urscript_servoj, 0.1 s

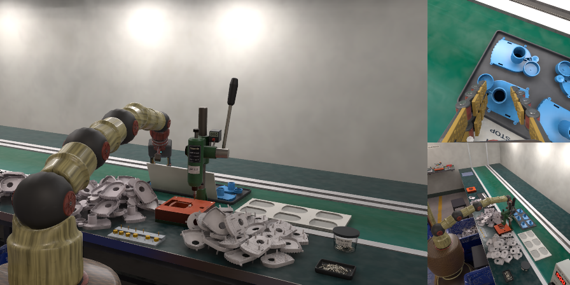R joints -15 71 2 28 7 52 -16, 969 280 50, 40 21 -89, 47 -89 0, 43. Torso joints 70. Base. Camera -725 -763 596, 89 42 -20, 43 -90 3
servoj([-0.2610, 1.2402, 0.0375, 0.4966, 0.1284, 0.9090, -0.2784])
rq_move(171)
set_torso([0.070])
set_base([0.000, 0.000, 0.0000])

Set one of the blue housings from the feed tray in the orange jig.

servoj([-0.2598, 1.2407, 0.0373, 0.4961, 0.1288, 0.9090, -0.2797])
rq_move(223)
